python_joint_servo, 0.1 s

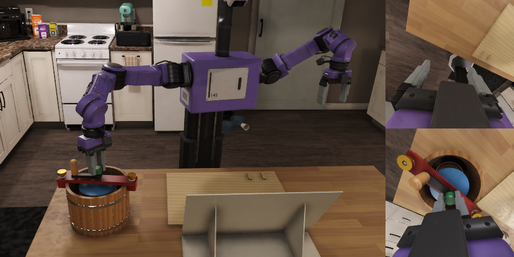R joints 117 71 57 59 67 108 -79, 496 -589 1076, 0 -1 -100, -50 86 -1, 27. L joints 152 48 45 98 -17 -114 72, 477 325 1217, 0 0 -100, 0 -100 0, 94. Torso joints 811. Base. Camera 1561 -667 1695, -85 32 -41, 34 94 3
right.servo_j([2.045, 1.247, 1.003, 1.035, 1.175, 1.884, -1.385])
right.gripper.move(0.027)
left.servo_j([2.644, 0.846, 0.778, 1.705, -0.303, -1.992, 1.252])
left.gripper.move(0.094)
torso.move(0.811)
base.move(0.000, 0.000, 0.000)

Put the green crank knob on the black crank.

right.servo_j([2.018, 1.247, 1.031, 1.033, 1.163, 1.891, -0.774])
right.gripper.move(0.021)
left.servo_j([2.642, 0.843, 0.780, 1.702, -0.302, -1.991, 1.251])
